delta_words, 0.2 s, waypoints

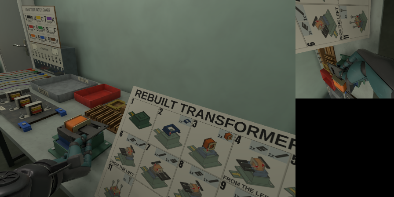R -154 296 328, -14 -12 98, 33 93 16, 0, tips 16 40 122, 23 57 122, 8 52 123, -7 29 64, -17 31 57. Base. Camera 402, 3 42 91, 100 -8 0

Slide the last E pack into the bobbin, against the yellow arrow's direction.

R left 1 away 1 tipaway 0t499526487i499493498m497487493r500500499l500500501 B500500500
